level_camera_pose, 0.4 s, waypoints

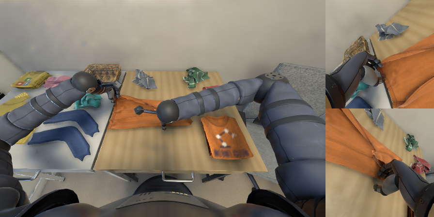R 11 487 280, -2 99 -15, 13 15 98, 30, tips 15 24 124, 21 70 125, 4 69 125, -13 70 122, -28 72 110. L -251 446 413, 0 100 0, 0 0 -100, 29, tips 15 -25 125, 21 -69 125, 4 -70 125, -13 -70 122, -28 -72 109. Base. Head 0 52. Camera 1325, 0 79 61, 100 0 0
R503622320498599485513515598030t500500500i500500500m500500500r500500500l500500500 L437611353500600500500500400029t500500500i500500500m500500500r500500500l500500500 B500500500 E500500

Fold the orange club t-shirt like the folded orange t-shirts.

R504615319500599486500514599031m500501500l500499500 L437609353500600500500500400029m500501500l501500500 E499500
